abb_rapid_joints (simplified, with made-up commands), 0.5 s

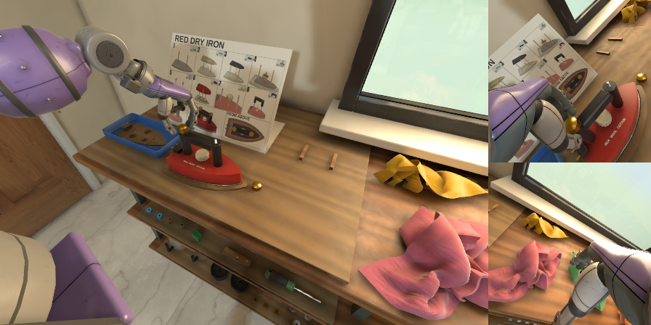R joints 99 60 -45 134 63 -99 61, 462 -202 218, 0 0 -100, 100 0 0, 96, tips 15 -12 123, 21 106 124, 4 106 125, -13 107 122. L joints 141 105 -103 109 88 -59 -1, 424 481 147, -1 1 -100, -99 11 1, 32, tips 15 -23 124, 24 -70 125, 6 -71 125, -10 -40 66. Torso joints 333. Base. Head 41 43. Camera 174 54 458, 55 48 -68, 65 -76 0
T_ROB_R: MoveAbsJ [99.3,60.5,-45.3,134.5,63.5,-99.4,60.7], v10, fine, tool0;
T_ROB_R: g_MoveTo 96.0;
T_ROB_R: Set_thumb [15.0,-12.0,123.1];
T_ROB_R: Set_index [21.1,105.7,124.2];
T_ROB_R: Set_middle [4.0,106.3,125.3];
T_ROB_R: Set_ring [-12.5,106.7,121.6];
T_ROB_L: MoveAbsJ [140.8,104.5,-102.8,109.1,87.9,-59.4,-1.5], v10, fine, tool0;
T_ROB_L: g_MoveTo 32.2;
T_ROB_L: Set_thumb [15.3,-23.1,124.0];
T_ROB_L: Set_index [24.3,-70.0,125.0];
T_ROB_L: Set_middle [6.2,-70.6,125.0];
T_ROB_L: Set_ring [-9.9,-40.1,65.7];
Set_torso [333.2];
Set_base [0.0,0.0,0.0];
Set_head [40.9,43.0];

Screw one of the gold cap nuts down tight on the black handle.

T_ROB_R: MoveAbsJ [99.1,60.5,-45.4,134.5,63.3,-99.3,60.6], v10, fine, tool0;
T_ROB_L: MoveAbsJ [137.2,95.7,-102.5,121.7,53.5,-85.8,80.4], v150, fine, tool0;
T_ROB_L: Set_thumb [15.2,-22.7,124.1];
T_ROB_L: Set_index [24.3,-69.7,125.0];
T_ROB_L: Set_middle [6.1,-69.9,124.9];
T_ROB_L: Set_ring [-9.9,-40.2,65.3];
Set_head [40.8,43.0];
